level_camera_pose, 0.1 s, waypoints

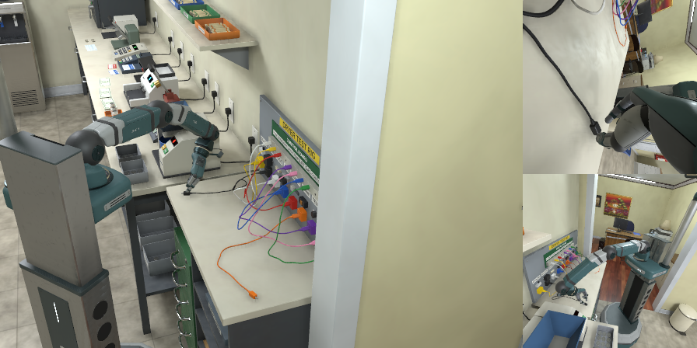R -290 1151 1906, -52 86 -4, 8 0 -100, 12, tips 15 27 124, 15 65 126, 6 44 74. Base. Camera 2007, 0 50 87, 100 0 0
R428788726448586496508500400012t500500500i500500500m500500500 B500500500

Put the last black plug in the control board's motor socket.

R428791726449586496508501400012i500501500 B500500499
